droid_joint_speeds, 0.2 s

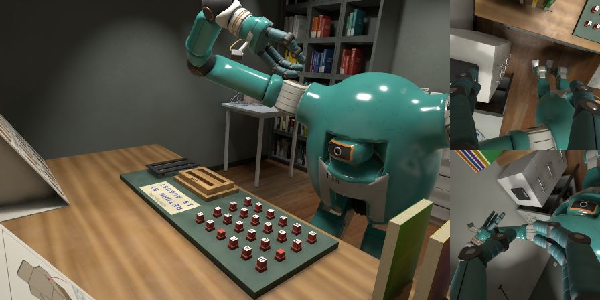R joints 122 88 -56 109 -20 73 2, 369 -92 376, -25 81 -53, -62 -55 -56, 24, tips 0 -21 145, 12 20 146, -12 20 146. L joints 150 96 -72 118 -46 115 -25, 330 277 321, 0 -1 -100, -1 -100 1, 126, tips 0 75 145, 12 -74 147, -12 -74 147. Torso joints 365. Base. Camera 1002 219 376, -75 -60 -29, -63 77 4

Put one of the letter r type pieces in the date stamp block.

[0.20, -0.48, -0.45, -0.24, -0.45, 0.14, 1.16, 0.81, 0.000, 0.000, 0.000, 0.000, 0.000, 0.000, 0.000, 0.000, 0.000, -0.01, 0.00, 0.00, 0.00, -0.01, 0.00, -0.01, 0.00, 0.000, 0.000, 0.000, 0.000, 0.000, 0.000, 0.000, 0.000, 0.000, 0.001, 0.001, 0.001, 0.00]
